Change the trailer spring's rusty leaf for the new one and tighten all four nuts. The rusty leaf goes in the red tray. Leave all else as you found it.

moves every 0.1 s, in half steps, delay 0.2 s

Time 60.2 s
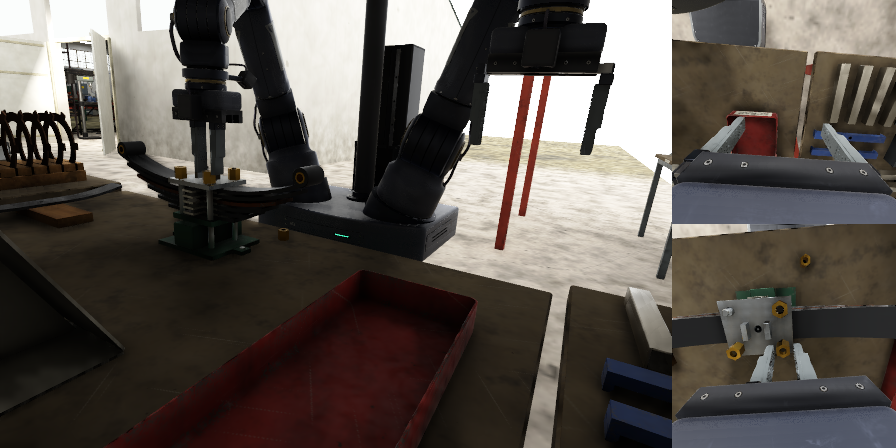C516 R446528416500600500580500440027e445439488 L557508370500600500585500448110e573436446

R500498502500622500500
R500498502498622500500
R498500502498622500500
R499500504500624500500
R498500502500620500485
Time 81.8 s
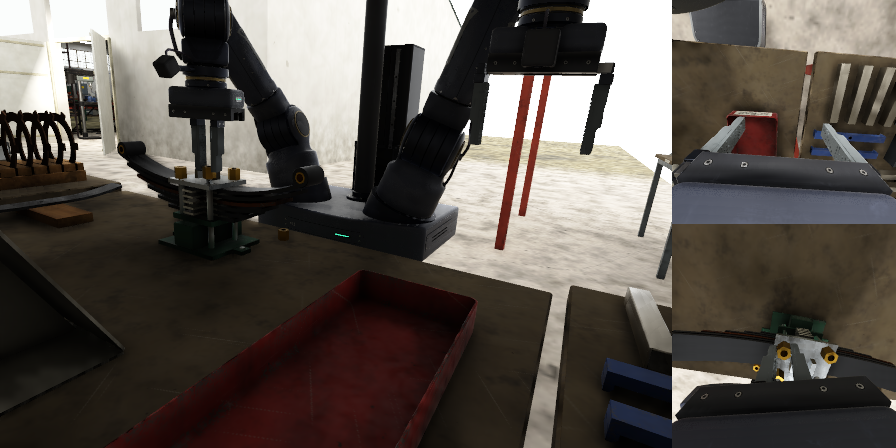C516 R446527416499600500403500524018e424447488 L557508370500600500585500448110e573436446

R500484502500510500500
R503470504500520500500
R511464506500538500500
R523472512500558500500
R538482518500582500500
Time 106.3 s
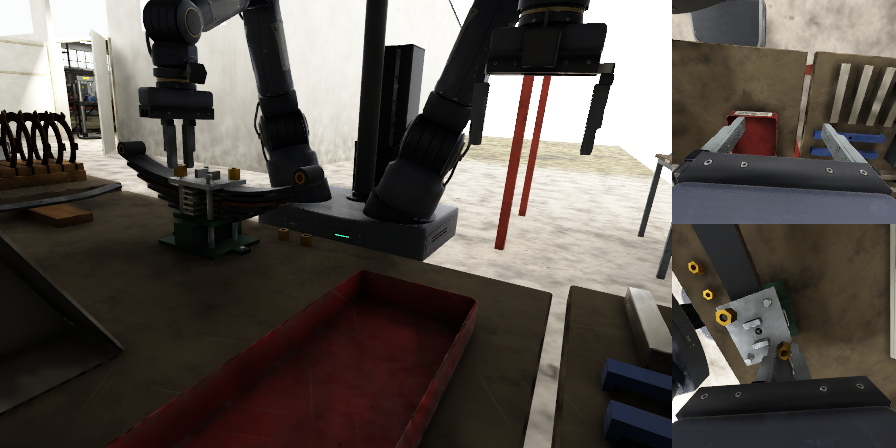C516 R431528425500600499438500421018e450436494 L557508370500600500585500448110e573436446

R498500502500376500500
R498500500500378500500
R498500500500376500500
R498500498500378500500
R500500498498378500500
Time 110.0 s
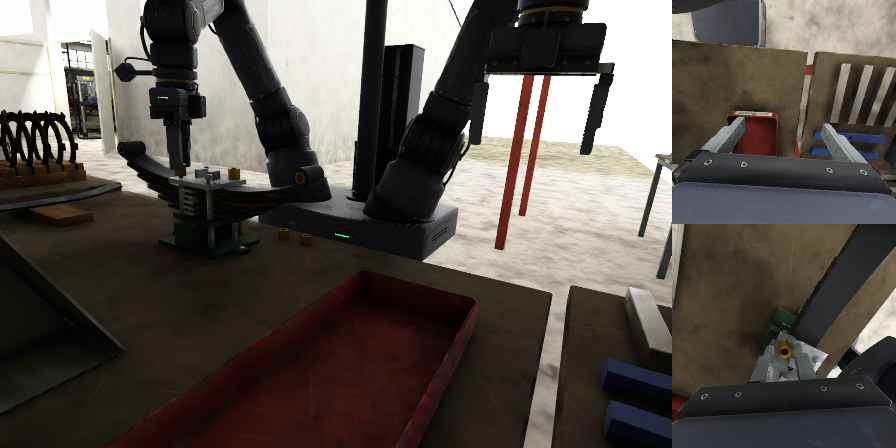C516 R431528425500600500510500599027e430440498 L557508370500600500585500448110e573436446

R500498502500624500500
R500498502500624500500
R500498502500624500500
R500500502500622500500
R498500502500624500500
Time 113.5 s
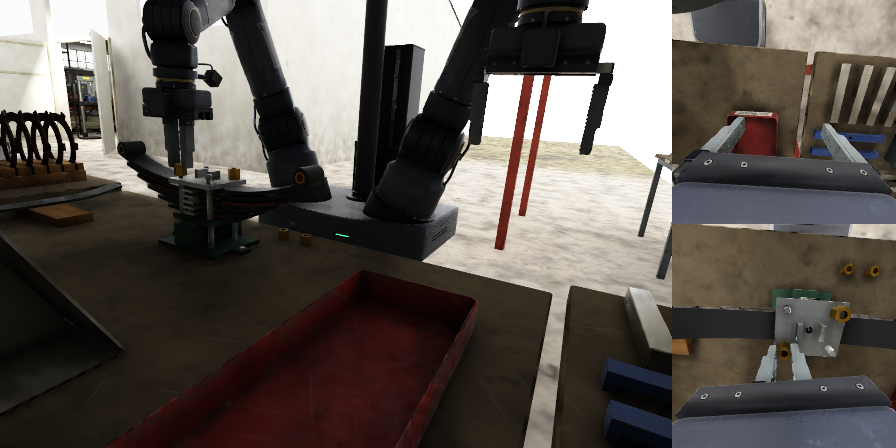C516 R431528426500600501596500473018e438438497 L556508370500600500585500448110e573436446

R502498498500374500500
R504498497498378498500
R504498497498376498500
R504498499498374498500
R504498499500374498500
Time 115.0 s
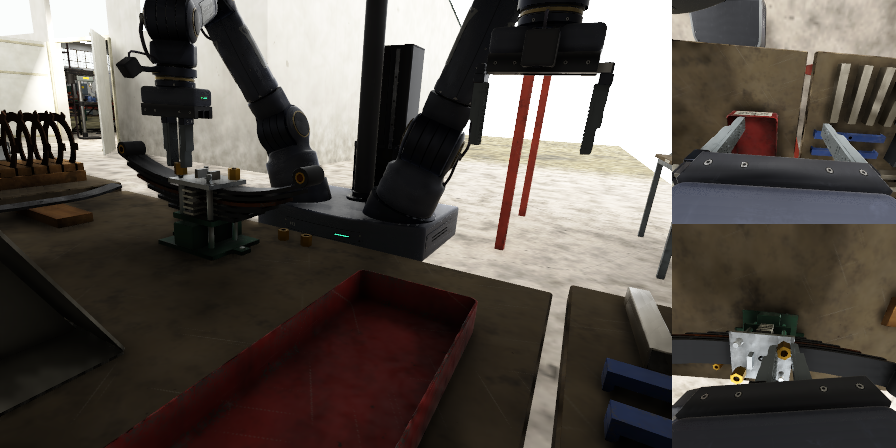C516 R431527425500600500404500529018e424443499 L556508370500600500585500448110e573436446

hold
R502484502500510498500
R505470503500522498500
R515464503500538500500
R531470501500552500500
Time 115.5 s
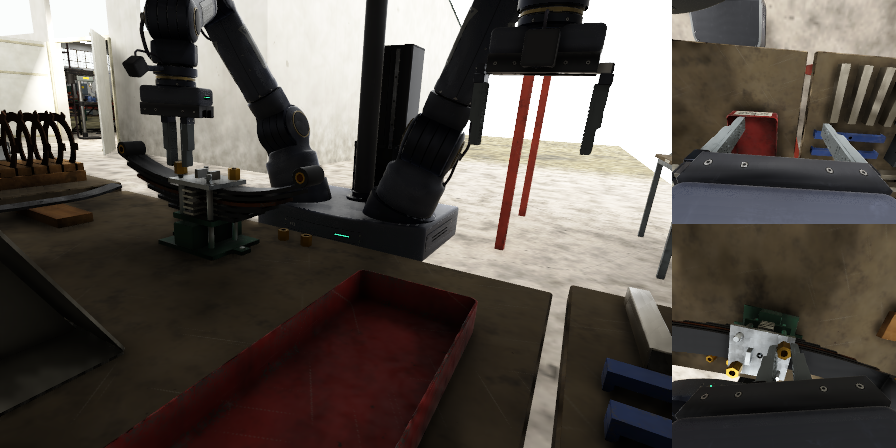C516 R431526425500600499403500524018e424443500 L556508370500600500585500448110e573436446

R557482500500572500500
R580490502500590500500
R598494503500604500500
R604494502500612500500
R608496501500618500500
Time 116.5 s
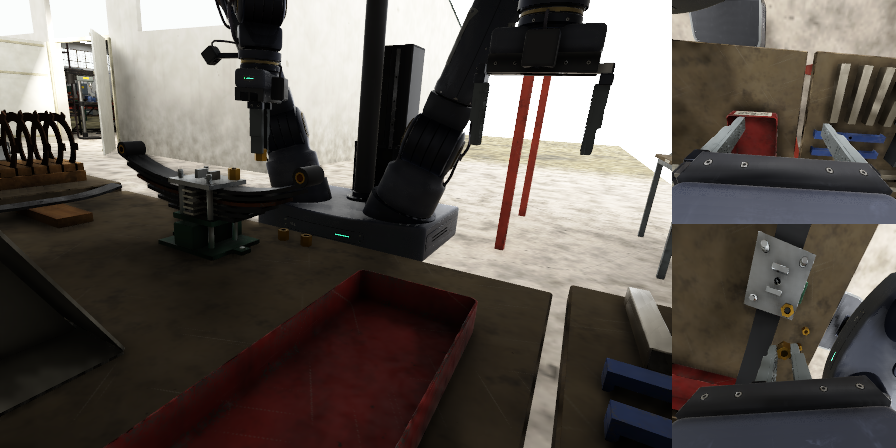C516 R469519425500600500522500597018e441437495 L557508370500600500585500448110e573436446

R582532502500620498500
R570554504500622498500
R551578503498620498500
R537592504498616500500
R527596503500602500500
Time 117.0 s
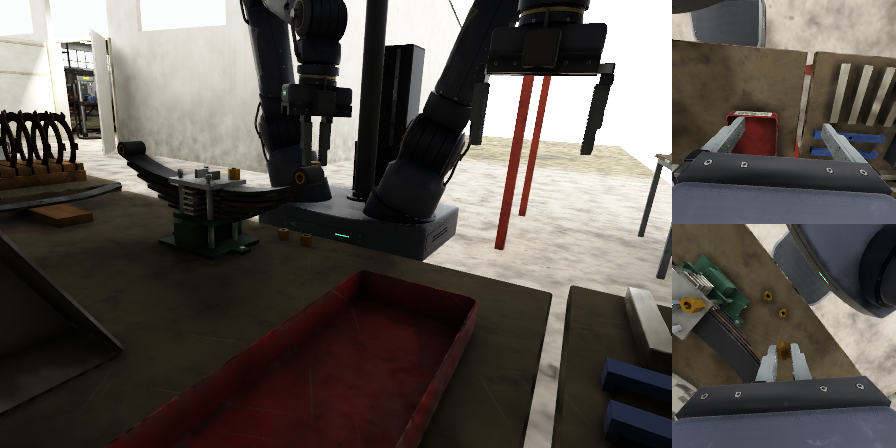C516 R492526425500600501596500529018e457437488 L557508370500600500585500448110e573436446

R521592502500584500500
R513582502498552498500
R507576503498526498500
R500556502500508500500
R498538502500502500500
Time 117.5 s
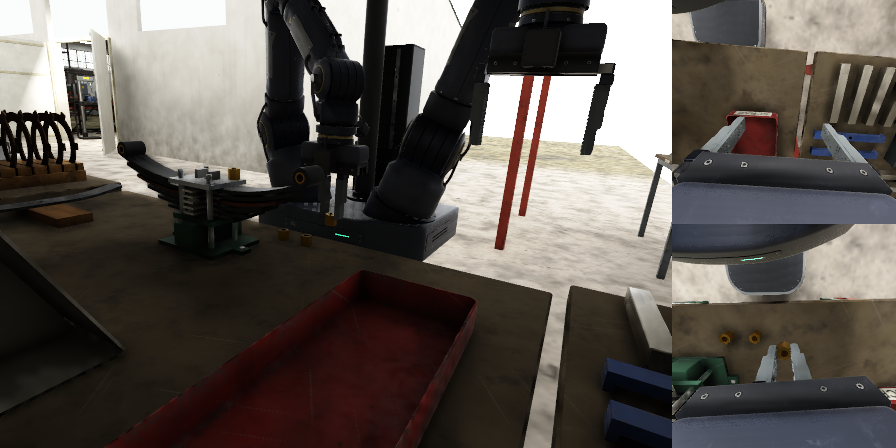C516 R499549425500600500588500452018e471441478 L557508370500600500585500448110e573436446

R500526502
R500520502
R498512502
R498504502500500500514
hold
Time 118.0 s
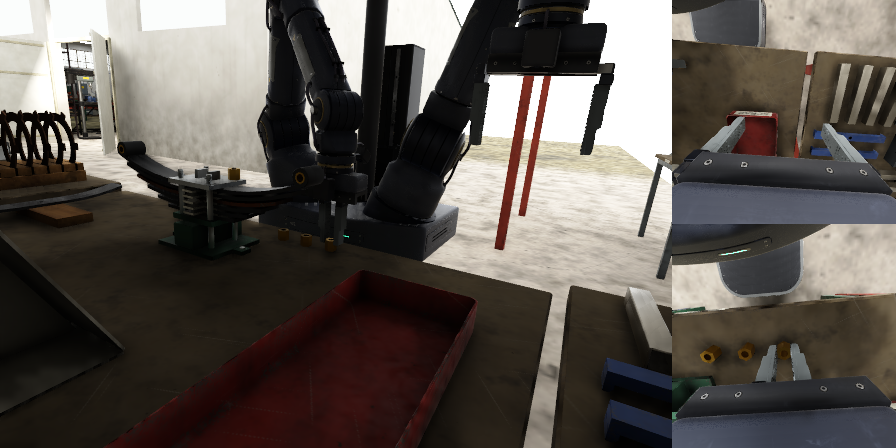C516 R499559424500600500586500449018e474445473 L557508370500600500585500448110e573436446

hold
hold
hold
hold
R500480502500502500500
R498458502500508500493
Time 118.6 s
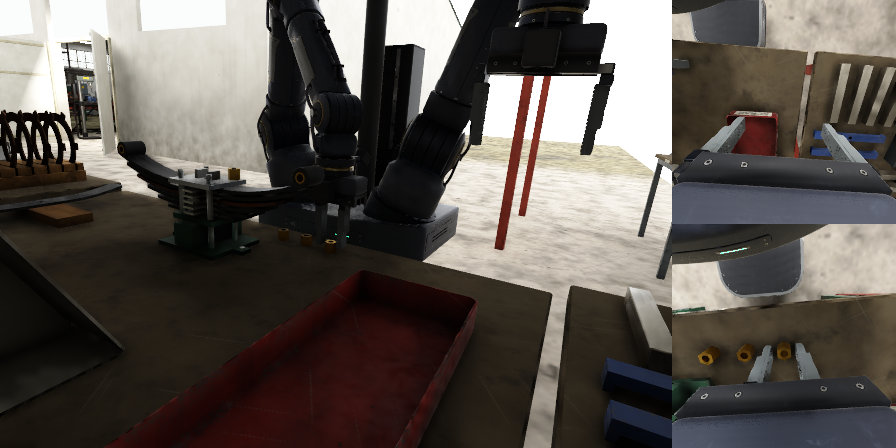C516 R499560424500600500586500449032e474445472 L557508370500600500585500448110e573436446

R494428503498518500500
R491406504498528500500
R485382505500542500500
R476370504500554500500
R463384507500558500500
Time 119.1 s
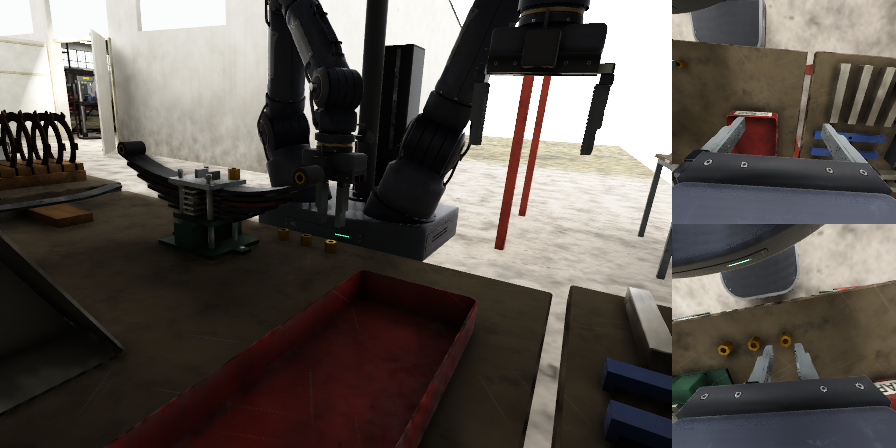C516 R498548425500600500579500439025e472440480 L557508370500600500585500448110e573436446

R445406508502558500500
R415444511502554500500
R390476511500554500500
R373498515500552500500
R373508515500548500500
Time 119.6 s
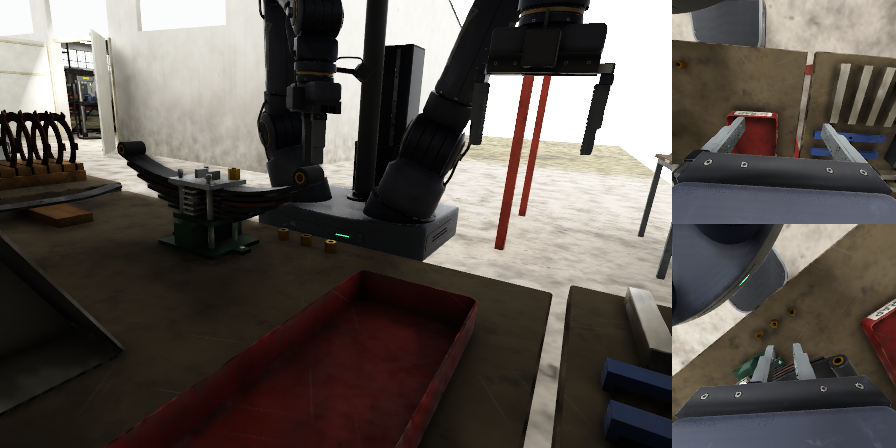C516 R487522426501600500542500409025e464434495 L557508370500600500585500448110e573436446

R391510513500540502500
R413510512500534502500e487500508
R445514508500520502500
R469520506500512500500
R488524502
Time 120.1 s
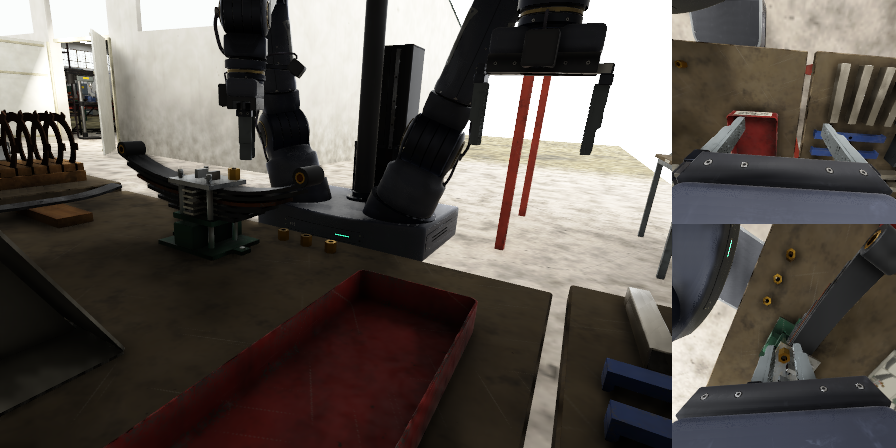C516 R458523429500600500504500400025e456433501 L557508370500600500585500448110e573436446

R496524503
R500516502
R500506502500500500484
hold
hold
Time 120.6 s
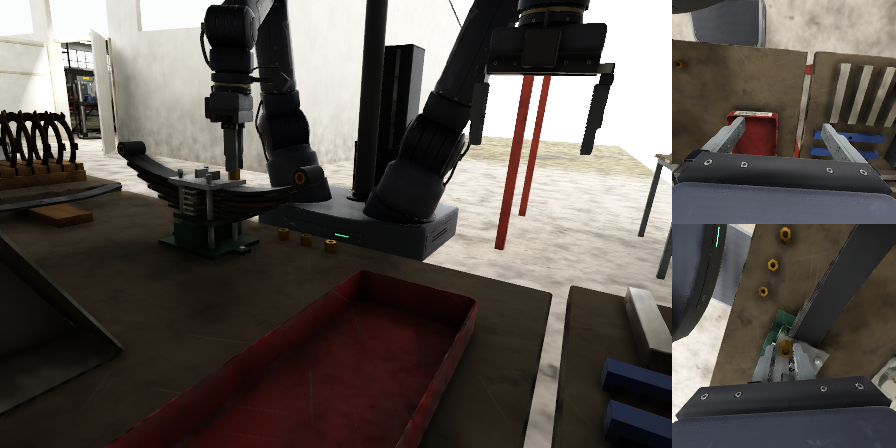C516 R454529429500600500498500400025e456433499 L557508370500600500585500448110e573436446

hold
hold
hold
hold
hold
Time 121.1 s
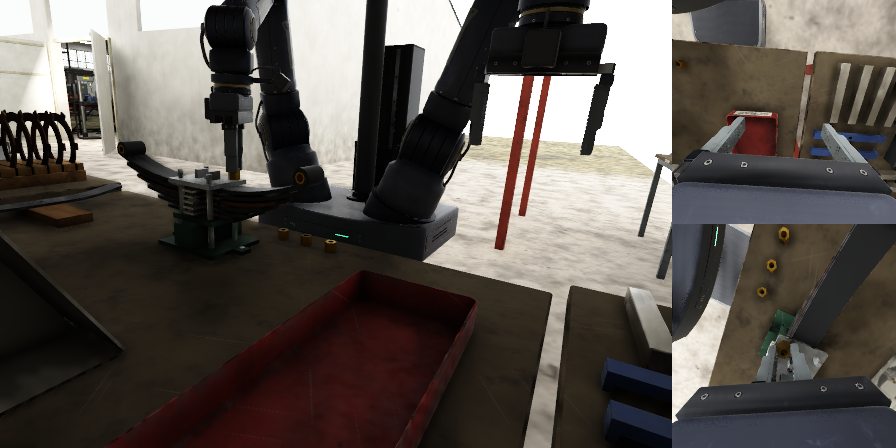C516 R454529429500600500498500400018e456433499 L557508370500600500585500448110e573436446

R499498506500476500500
R499498506500446500500
R499498506500414500500
R499498506500392502500
R499498506500382502500
R501498506502378500500
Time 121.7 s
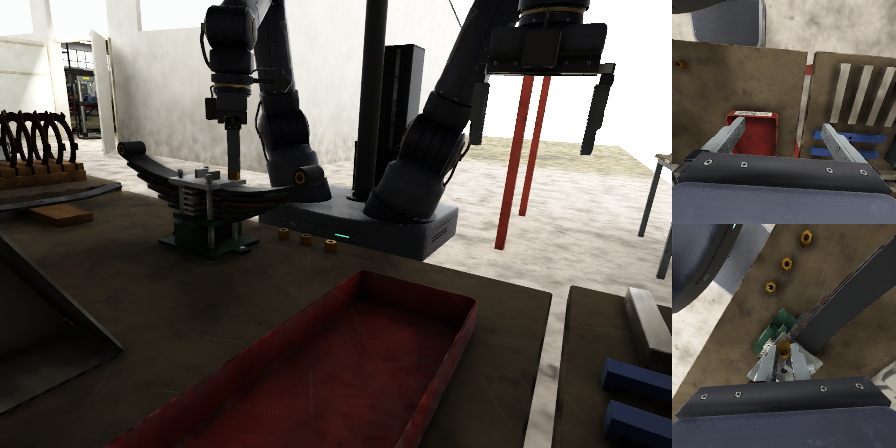C516 R454529429500600500531499405018e453434499 L557508370500600500585500448110e573436446

R501498506502378500500
R501498504502378500500
R501498504500378500500
R501498504500378500500
R501498504500378500500
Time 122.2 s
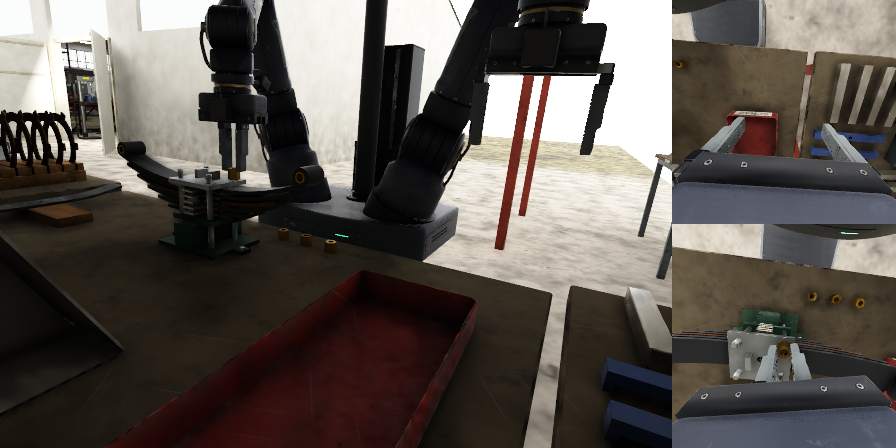C516 R454529429500600500597500477018e447435499 L557508370500600500585500448110e573436446

R501498504500378500500
R503498506500378500500
R503498506500380500500
R503498506500380500500
R503498506500380500500
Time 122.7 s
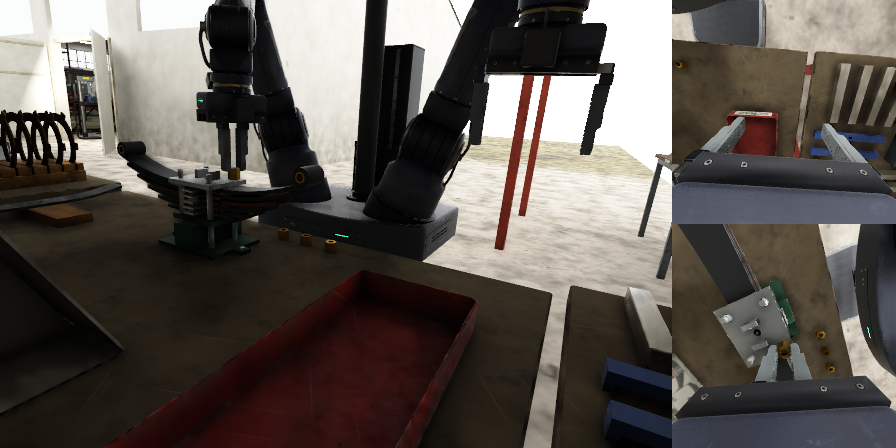C516 R454529429500600500567500574018e441436499 L556508370500600500585500448110e573436446

R503498506500378500500e487506498
R503498506502380500500
R503498506502378500500
R503498508500382500500
R503498508500402500500
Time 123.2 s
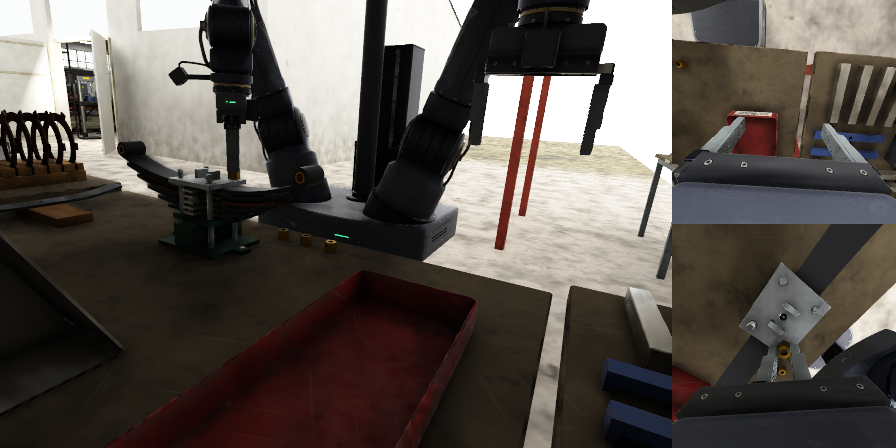C516 R453528429500600499469500595018e437438499 L557508370500600500585500448110e573436446

R503498508502428500510
R503496508502458500509
hold
R503496508502496500500
hold
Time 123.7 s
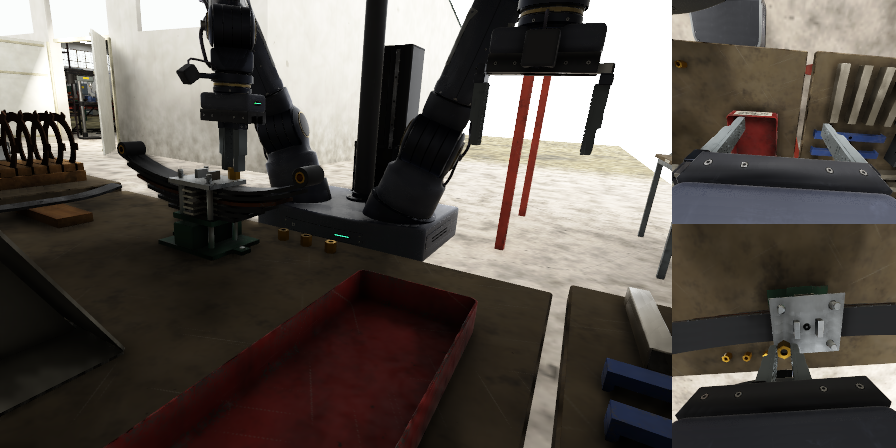C516 R454528429500600499412500548018e433439499 L556508370500600500585500448110e573436446

hold
hold
R498498502
hold
hold
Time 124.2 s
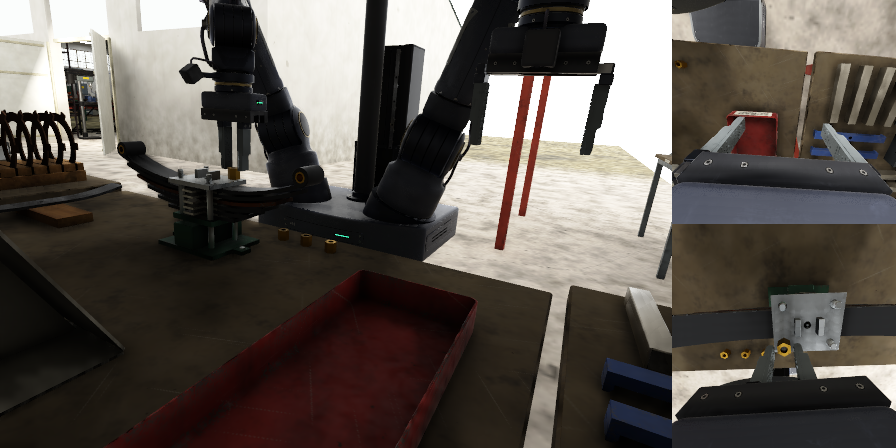C516 R454528429500600500412500547027e433439499 L557508370500600500585500448110e573436446

hold
R500500500500526500500
R498500498500554500500
R498500498500586500500
R500500500500608500500
R500498502498620500500
R500498502498622500500
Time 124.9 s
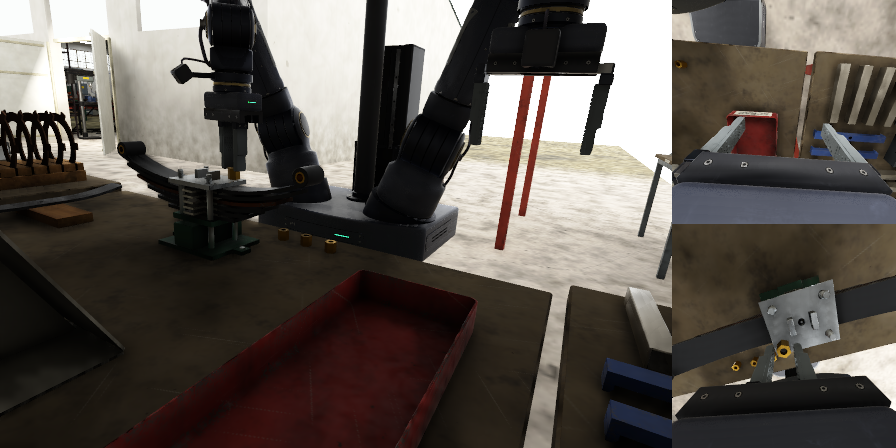C516 R454528429500600500432500574027e434439498 L557508370500600500585500448110e573436446

R501498504500624500500
R500500502500622500500
R500500502500622500500
R498500502500624500500
R501498504500622500500
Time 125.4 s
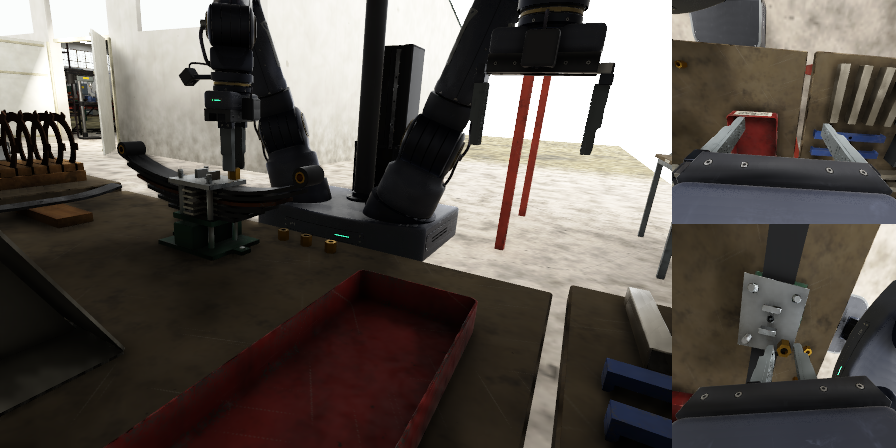C516 R454528429500600500532500595027e439437499 L557508370500600500585500448110e573436446

R500498502500626500500e528492499
R500498502500626500500
R498498502500624500500
R498500502500624500500
R500500502500622500500
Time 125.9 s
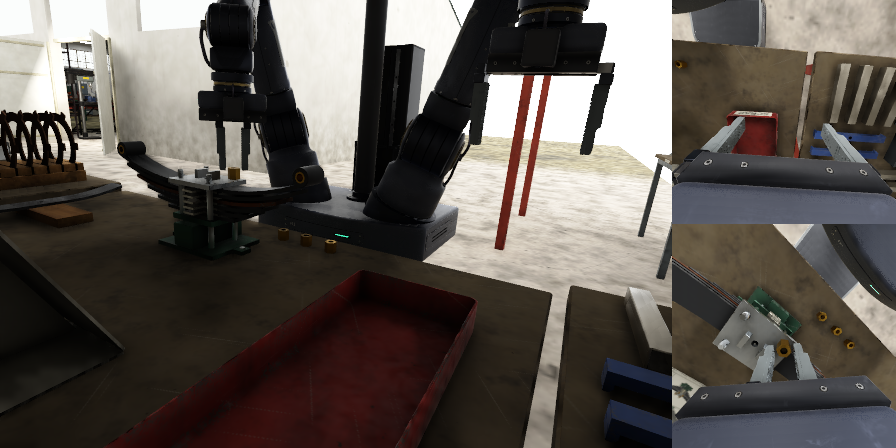C516 R454528429500600500599500516027e446435499 L557508370500600500585500448110e573436446

R500498502500624500500
R500498502498624500500
R498498502498622500500
R499500504500622500500
R501500504500624500500
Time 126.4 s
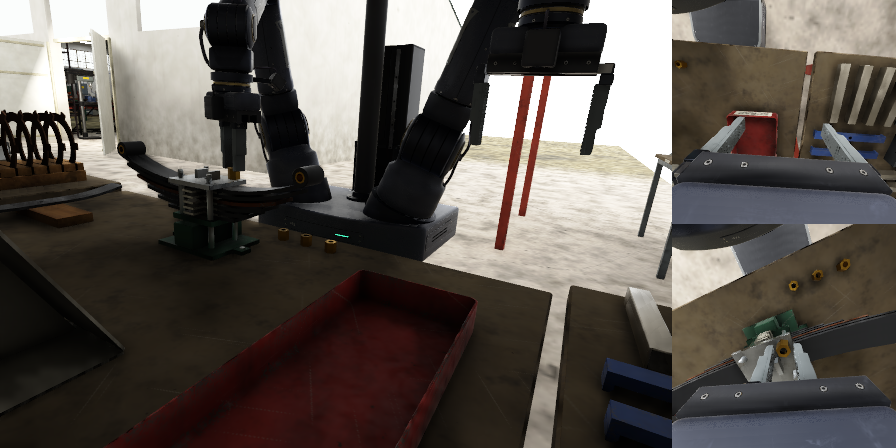C516 R454528429500600500559500420027e451434499 L557508370500600500585500448110e573436446

R500500502500624500500
R500498502498624500500e540498497
R498498502498622500485
R501498504500600500500
R498500502500572500500
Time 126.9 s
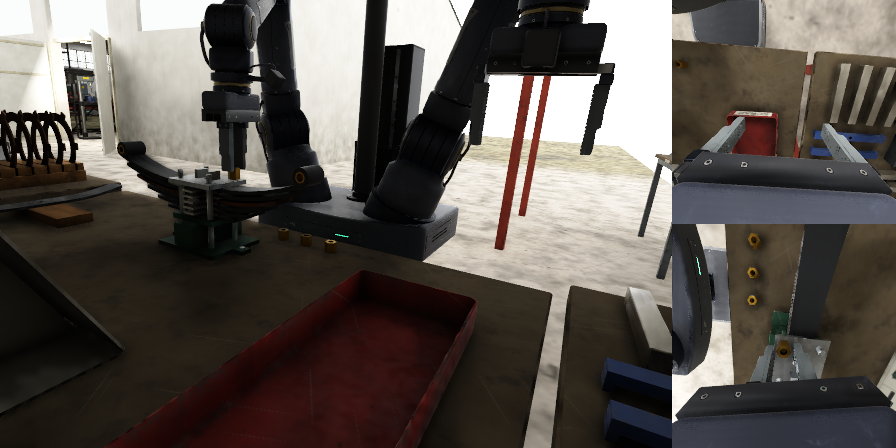C516 R454528429500600500457500410027e459433498 L557508370500600500585500448110e573436446

R498500502500542500500
R498500502500512500500
R498500502500476500500
R498500502498446500493
R498500502498414500504
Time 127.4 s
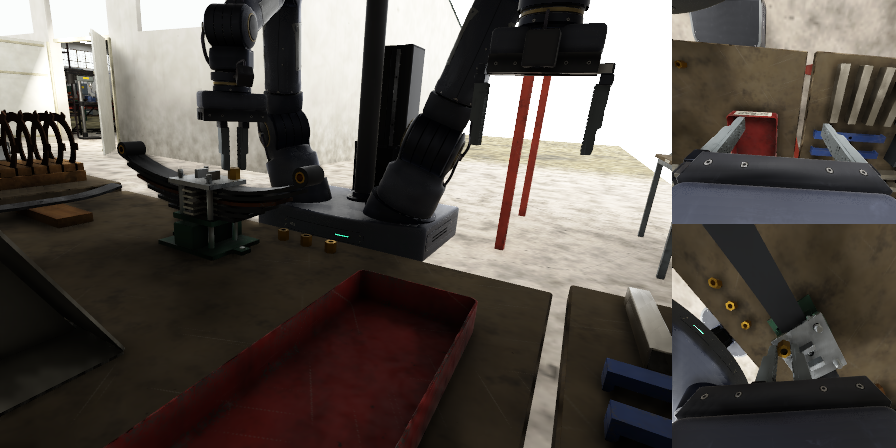C516 R454528429500600500415500447018e464433497 L557508370500600500585500448110e573436446

R498500502500392500500
R498500502500380500500
R498500502500376500500
R498500502500374500500
R498500502500378500500
